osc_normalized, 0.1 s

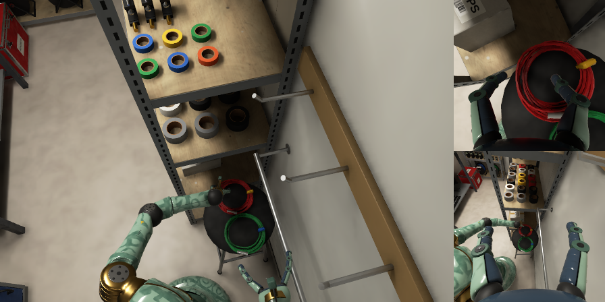R 264 -167 905, 68 57 -46, 70 -70 16, 83, tips 0 -50 96, 0 49 97. L 556 132 217, 52 16 -84, 29 -96 0, 52, tips 0 32 97, 0 -31 97. Camera 153 -152 1579, 38 23 -90, 51 -86 -1

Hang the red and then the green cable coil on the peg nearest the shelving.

[0.000, 0.000, 0.000, 0.000, 0.000, 0.000, -1.00, 0.000, 0.000, 0.000, 0.000, 0.000, 0.000, 0.004, 0.014, -0.098, 0.000, 0.000, 0.000, -0.25, 0.000, 0.000, 0.000, 0.000, 0.000, 0.000]
